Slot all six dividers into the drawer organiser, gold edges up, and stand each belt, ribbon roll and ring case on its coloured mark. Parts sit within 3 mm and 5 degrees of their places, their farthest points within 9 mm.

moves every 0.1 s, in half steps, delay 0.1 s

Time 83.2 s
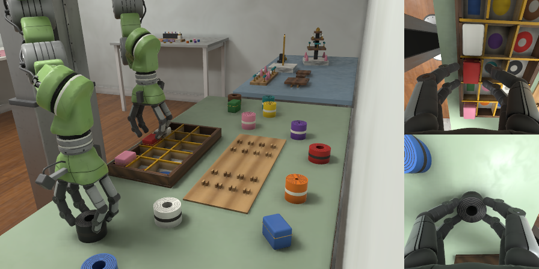C522 R443600391500600500409500541041t519472646i518529647m482527646r482472647e407535459 L462593489500600500593500463048t518532647i518468647m482468647r482532647e441545562

R515448518r500520494 L531490530500468500500
R529442533499500502500t500510498i500485496m500487497r500514497 L537496536500462500500
R545458554t500511497i500483495m500485496r500516495 L538498538500460500500
R559480569t500513496i500481494m500483495r500518494 L538500538500460500500e490504513
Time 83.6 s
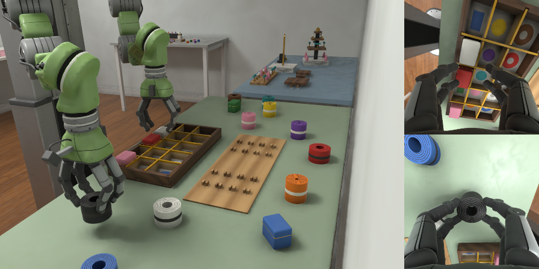C522 R449590397500600499409500541041t519472646i518528647m482527646r482472647e406533461 L469592495500600500599500487048t518532647i518468647m482467647r482532647e439544565

R567494583t500514495i500479493m500481494r500520493e496500523 L538500538501460498500
R568498590t499514496r500520494e494498522 L539500537501460498500
R566498594 L539498537501460498500
R562502596 L537502540500460500500
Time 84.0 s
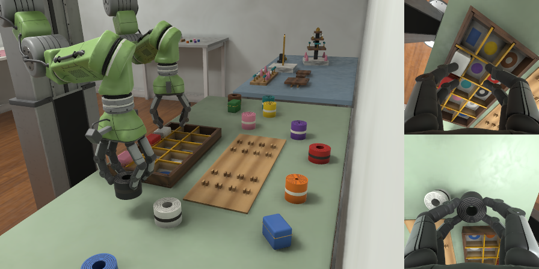C522 R463589415499600499409499541040t519473646i518528647m482527646r482473646e405533466 L477592503500600500599500516048t518532647i518468647m482467647r482532647e437543567

R558500599 L537500540500460500500
R555500601 L535500539501460498500
R551498604 L535498539501460498500
R548498604 L535498539501460498500
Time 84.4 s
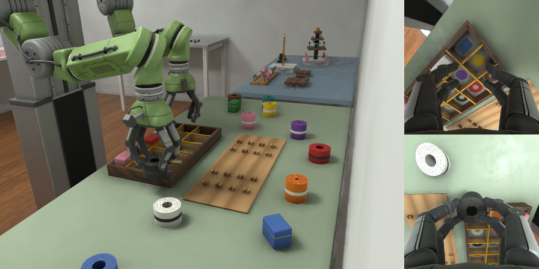C522 R474589435499600499409499541040t519472646i518528647m482527646r482473646e405534468 L485592511500600500590500543048t518532647i518468647m482467647r482532647e434543567

R544498607 L535498539501460498500
R539500608e506502501 L534500541501460498500e494506494
R533500610e513502505 L534500541500460500500
R532498609 L534500541500460500500
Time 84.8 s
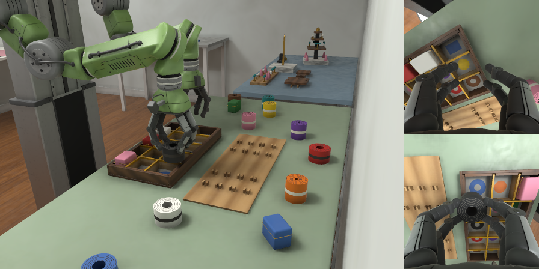C522 R482589457499600499409500541040t518472646i518528647m482527646r482473646e407535469 L492592519500600500574500567048t518532647i518468647m482467647r482532647e433543566

R526498598 L532498540501460498500
R518500584 L531498541501460498500
R510502562 L531498541501460498500
R506506538 L531498541501460498500
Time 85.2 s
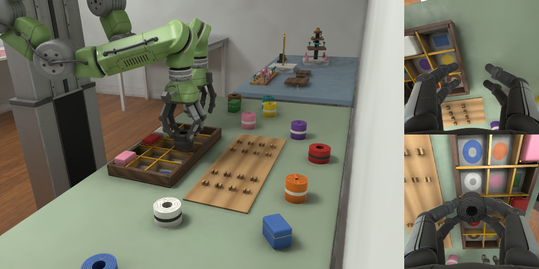C522 R487589474499600499409500541040t518472646i518528647m482527646r482473646e411536470 L499592527500600500552500585048t518532647i518468647m482467647r482532647e433543564

R502506517 L531500541501460498500
L531500541500460500500
L530498540500460500500
L529498542501460498500
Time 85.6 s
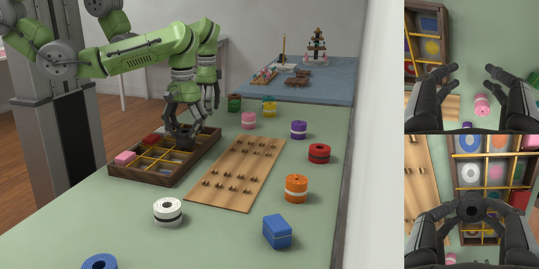C522 R487590476499600500409500541040t518472646i518528647m482527646r482473646e411536470 L506592536500600500526501597048t518532647i518468647m482467647r482532647e435542562

L528498544501460498500
L528500544501460498500
L528498544500460500500
L528498544500460500500
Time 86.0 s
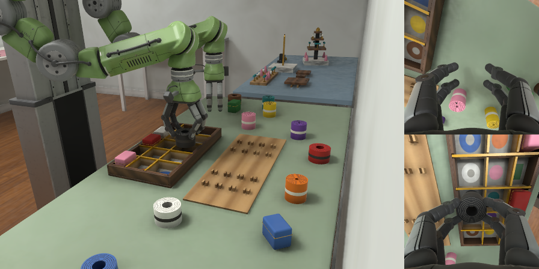C522 R487590476499600500409500541040t518472646i518528647m482527646r482473646e411536470 L512592545500600500498500600048t518532647i518468647m482467647r482532647e438542560

L528498544501460498500
L527500546503460499500
L527498546503460499500
L524498546500460500500
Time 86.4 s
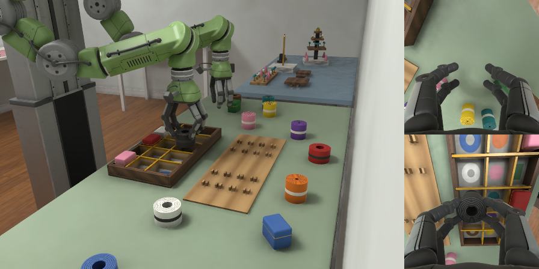C522 R487590476499600500409500541040t518472646i518528647m482527646r482473646e411536470 L518592554500600500470500595048t518532647i518468647m482467647r482532647e443541560

L525498545501460498500
L524498546501460498500
L524498546501460498500
L522498545500460500500
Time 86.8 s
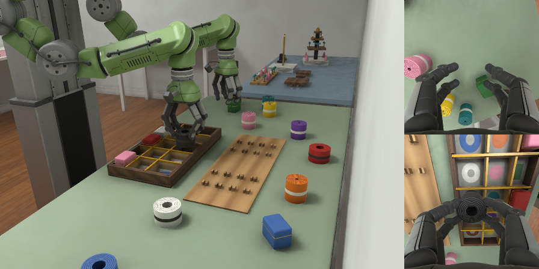C522 R487590476499600500409500541040t518472646i518528647m482527646r482473646e411536470 L524592563500600500444500583048t518532647i518468647m482467647r482532647e448540560

L522498545500460500500
L521498544500464500500
L513498529501476498500
hold
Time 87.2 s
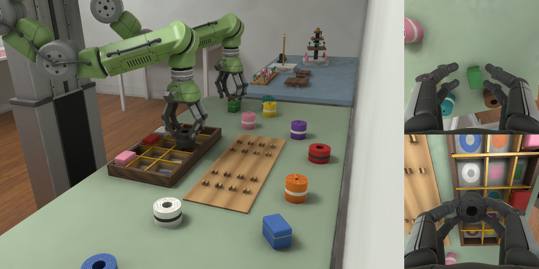C522 R487590476499600500409500541040t518472646i518528647m482527646r482473646e411536470 L528592572500600500426500567048t518532647i518468647m482467647r482532647e453539561

hold
hold
hold
hold
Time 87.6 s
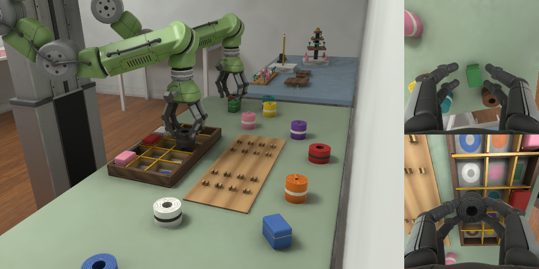C522 R487590476499600500409500541040t518472646i518528647m482527646r482473646e411536470 L528592572500600500425500566048t518532647i518468647m482467647r482532647e452539561

R498498499 L497498498
hold
hold
R497500498 L498498499
hold
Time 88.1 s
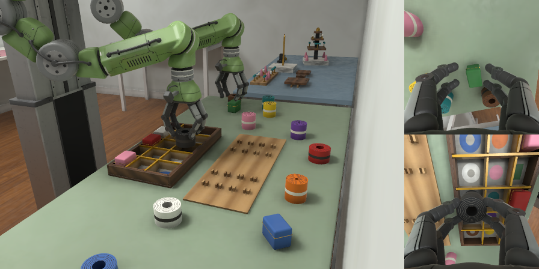C522 R487590476499600500409500541040t518472646i518528647m482527646r482473646e411536470 L528592571500600500425500566048t518532647i518468647m482467647r482532647e452539561

L499498502500498500500
L506498517500484500500
L515498534500472500500
L517498535500472500500
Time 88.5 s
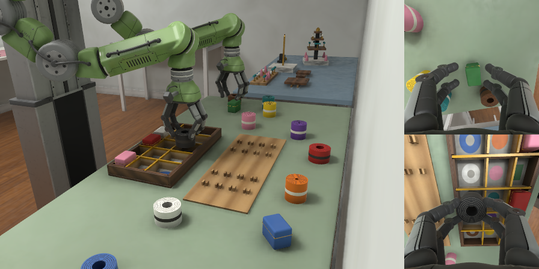C522 R487590476500600500409500541040t518472646i518528647m482527646r482473646e411536470 L530592575500600500419500559048t518532647i518468647m482467647r482532647e454539562

L509500524500480500500
L503500511
L498498503500496500500
hold
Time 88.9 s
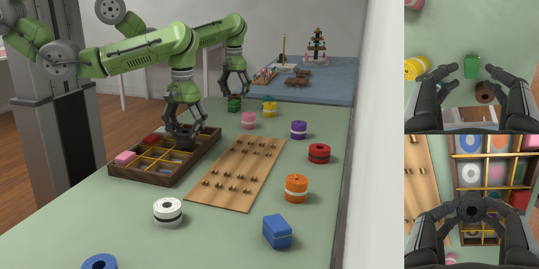C522 R487590476499600500409500541040t518472646i518528647m482527646r482473646e411536470 L531592578500600500414500551048t518532647i518468647m482467647r482532647e456538563

hold
R497502501 L498510499503500499500t500497500i500503500m500503500r500497500
R499508502501500498500 L497522501t500496499i500506499m500506499r500494499
R499518502 L496530500t500498500i500503500m500502500r500498500
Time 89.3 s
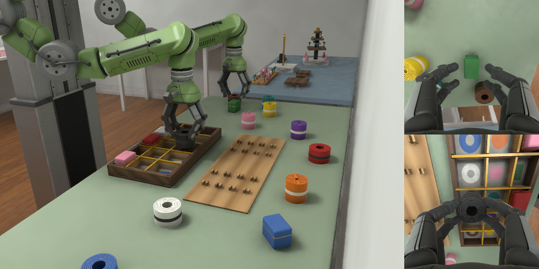C522 R487591476500600500409500541040t518472646i518528647m482527646r482473646e411537470 L531594578500600501414499551044t518530647i518470647m482469647r482530647e456539563

R497526501 L497530501t500496499i500507499m500506499r500494499
R498532499 L498526499t500500501i500499500m500499500r500501500
R497530501 L498516499t500501500
R498522499 L497506498
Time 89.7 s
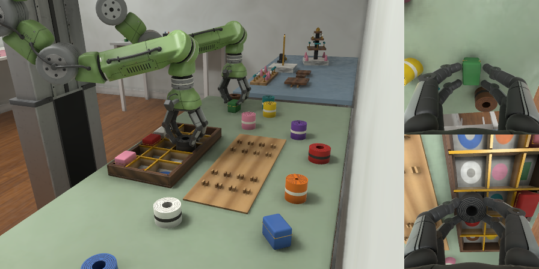C522 R487597476500600500409500541040t518472646i518528647m482527646r482473646e410539470 L531600578500600501414499551040t518529647i518472646m482472646r482528646e456541563

R498512499 Lt500501500
hold
hold
hold
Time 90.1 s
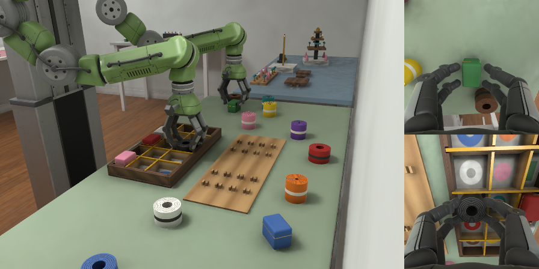C522 R487599476500600500409500541040t518472646i518528647m482527646r482473646e410539470 L531600578500600501414499551043t518530647i518471646m482471646r482529646e455541562

Rt500507499i500489498m500490498r500510498 L498500499t500495500i500505500m500504500r500496500
R497496501t500499500i500499500m500499500r500501500 L498502499
Ri500501500m500501500r500499500 Lt500495500m500504500
Rt500499500i500502500m500502500r500499500 Lt500495500i500505500m500504500r500496500
Rt500499500i500502500m500502500r500498500 Lt500499500i500501500m500504500r500496500
